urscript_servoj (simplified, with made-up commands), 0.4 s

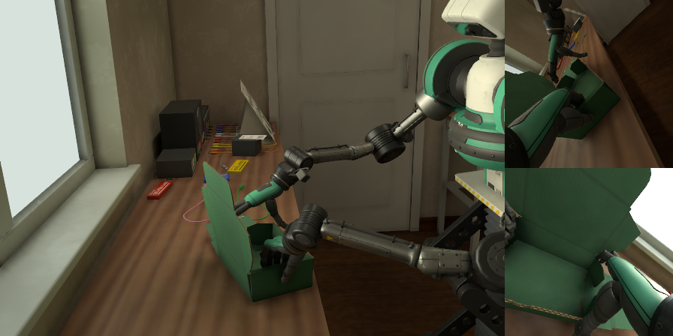R joints 37 33 -43 94 29 -54 31, 584 -116 823, 11 15 -98, 97 21 14, 96, tips 15 -36 106, 21 130 107, 4 130 108, -12 131 104, -31 125 83. L joints 31 27 -29 89 66 -66 -59, 525 99 805, 19 -7 -98, -21 97 -11, 5, tips 15 -52 123, 20 -73 125, 4 -71 125, -13 -70 121, -28 -71 109. Torso joints 268. Base. Camera 572 1081 1371, 1 -96 -30, -100 0 -5
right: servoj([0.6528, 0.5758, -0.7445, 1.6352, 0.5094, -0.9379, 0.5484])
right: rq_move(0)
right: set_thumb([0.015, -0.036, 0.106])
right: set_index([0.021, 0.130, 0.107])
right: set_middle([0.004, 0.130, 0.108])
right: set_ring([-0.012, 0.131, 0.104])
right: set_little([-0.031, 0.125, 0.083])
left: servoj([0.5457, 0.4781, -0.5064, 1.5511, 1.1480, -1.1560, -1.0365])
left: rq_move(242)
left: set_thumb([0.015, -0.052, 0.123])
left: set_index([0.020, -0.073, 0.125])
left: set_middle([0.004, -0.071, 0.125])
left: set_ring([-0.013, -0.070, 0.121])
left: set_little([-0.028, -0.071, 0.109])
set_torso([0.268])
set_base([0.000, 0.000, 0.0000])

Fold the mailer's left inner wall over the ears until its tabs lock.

right: servoj([0.6434, 0.5684, -0.7516, 1.6053, 0.5090, -0.9035, 0.5321])
left: servoj([0.5456, 0.4775, -0.5062, 1.5491, 1.1488, -1.1549, -1.0383])
left: rq_move(255)
left: set_thumb([0.017, -0.060, 0.120])
left: set_index([0.020, -0.067, 0.124])
left: set_middle([0.004, -0.067, 0.123])
left: set_ring([-0.012, -0.069, 0.121])
left: set_little([-0.028, -0.070, 0.109])
set_base([0.000, 0.000, 0.0001])
